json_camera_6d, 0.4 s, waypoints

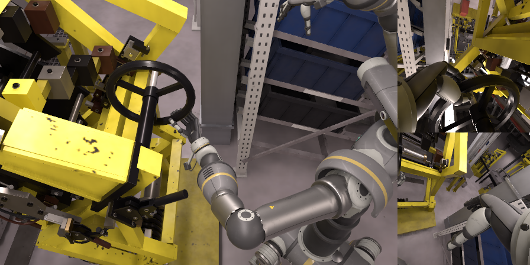R 277 -312 943, 1 61 79, -68 -58 46, 81, tips 13 -10 103, 18 89 104, 3 90 105, -11 90 102, -24 88 86. L -87 -49 1091, -78 -55 -28, -17 62 -76, 21, tips 11 -21 104, 16 -56 105, 3 -54 105, -10 -53 101, -25 -55 92. Camera 2166, -1 -61 -79
{"right": {"position": [0.277, -0.312, 0.943], "rotation": [-0.735, 0.542, -0.408, -0.678, -0.576, 0.456], "gripper": 0.081, "thumb": [0.013, -0.010, 0.103], "index": [0.018, 0.089, 0.104], "middle": [0.003, 0.090, 0.105], "ring": [-0.011, 0.090, 0.102], "little": [-0.024, 0.088, 0.086]}, "left": {"position": [-0.087, -0.049, 1.091], "rotation": [-0.599, 0.551, 0.581, -0.167, 0.624, -0.764], "gripper": 0.021, "thumb": [0.011, -0.021, 0.104], "index": [0.016, -0.056, 0.105], "middle": [0.003, -0.054, 0.105], "ring": [-0.010, -0.053, 0.101], "little": [-0.025, -0.055, 0.092]}}

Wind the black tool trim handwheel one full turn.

{"right": {"position": [0.276, -0.312, 0.942], "rotation": [-0.735, 0.542, -0.408, -0.678, -0.576, 0.456], "gripper": 0.081, "thumb": [0.013, -0.010, 0.103], "index": [0.018, 0.089, 0.104], "middle": [0.003, 0.090, 0.105], "ring": [-0.011, 0.090, 0.102], "little": [-0.024, 0.088, 0.086]}, "left": {"position": [-0.088, -0.046, 1.094], "rotation": [-0.599, 0.551, 0.581, -0.167, 0.624, -0.764], "gripper": 0.028, "thumb": [0.013, -0.017, 0.104], "index": [0.016, -0.061, 0.105], "middle": [0.003, -0.060, 0.104], "ring": [-0.010, -0.061, 0.101], "little": [-0.024, -0.062, 0.092]}}
